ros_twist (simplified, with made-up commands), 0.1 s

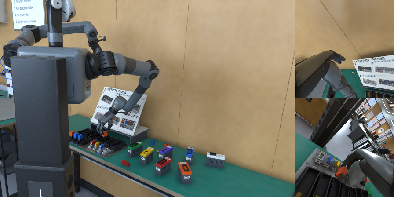R 396 -145 112, 12 13 -98, -69 72 1, 22, tips 16 27 123, 25 66 124, 6 65 124, -13 42 57. L 605 -52 551, 0 0 -100, -100 0 0, 96, tips 17 13 122, 29 -106 123, 6 -107 125, -18 -107 121. Base. Camera -993 -453 694, 97 2 -24, 4 -100 4

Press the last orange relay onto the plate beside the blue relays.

right_twist: {linear: {x: 0.049, y: 0.265, z: -0.039}, angular: {x: -0.01, y: 0.02, z: 0.45}}
right_gripper: {position: 0.007}
right_thumb: {thumb_x: 0.000, thumb_y: 0.000, thumb_z: 0.000}
right_index: {index_x: 0.000, index_y: 0.000, index_z: 0.000}
right_middle: {middle_x: 0.000, middle_y: 0.000, middle_z: 0.000}
right_ring: {ring_x: 0.000, ring_y: 0.000, ring_z: 0.000}
left_twist: {linear: {x: 0.000, y: 0.000, z: 0.000}, angular: {x: 0.00, y: 0.00, z: 0.00}}
left_gripper: {position: 0.096}
left_thumb: {thumb_x: 0.000, thumb_y: 0.000, thumb_z: 0.000}
left_index: {index_x: 0.000, index_y: 0.000, index_z: 0.000}
left_middle: {middle_x: 0.000, middle_y: 0.000, middle_z: 0.000}
left_ring: {ring_x: 0.000, ring_y: 0.000, ring_z: 0.000}
cmd_vel: {linear: {x: 0.000, y: 0.000}, angular: {z: 0.00}}
